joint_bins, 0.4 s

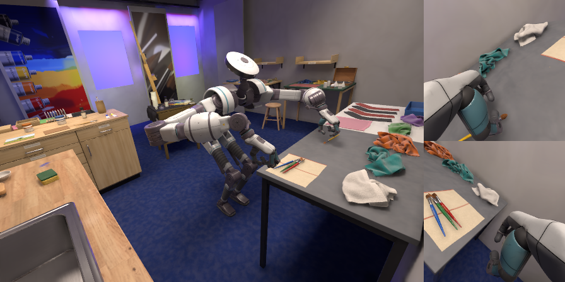R joints 69 83 -25 124 75 -65 24, 641 -397 898, 1 0 -100, 96 26 1, 12, tips 24 35 133, 26 81 135, 9 54 93. L joints 103 65 -64 128 55 -79 56, 678 236 862, -1 -1 -100, -100 9 1, 12, tips 24 -35 134, 26 -81 136, 9 -54 93. Torso joints 281. Base. Camera 1107 -1068 1407, -72 57 -41, 65 76 -8

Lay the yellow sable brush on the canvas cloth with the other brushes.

128 128 128 128 128 128 128 27 128 128 128 128 128 128 128 128 128 119 153 130 120 138 155 103 27 128 128 128 128 128 128 128 128 128 128 128 128 128
